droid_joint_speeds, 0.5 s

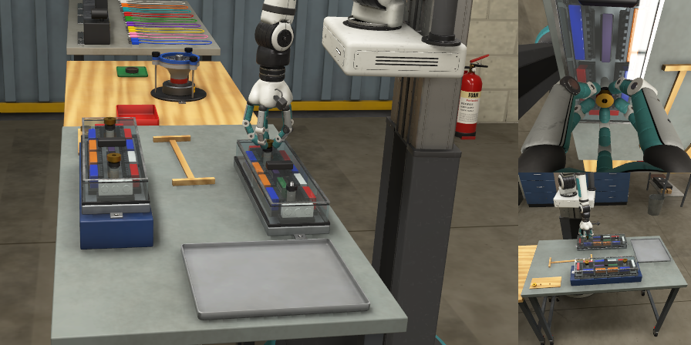R joints -32 29 142 1 9 78, 324 164 946, 0 0 -100, 69 -73 0, 32, tips 0 -24 146, 23 -8 147, 14 20 147, -14 20 146, -23 -8 146. Torso joints 836. Base. Camera 567 2098 1583, -11 -93 -35, -99 10 5

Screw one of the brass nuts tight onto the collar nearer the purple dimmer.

[0.00, -0.01, 0.00, 0.01, 0.00, -2.00, 0.79, 0.000, 0.000, 0.000, 0.000, 0.000, 0.000, 0.000, 0.000, 0.000, 0.000, 0.000, 0.000, 0.000, 0.000, 0.000, 0.000, 0.000, 0.000, 0.000]
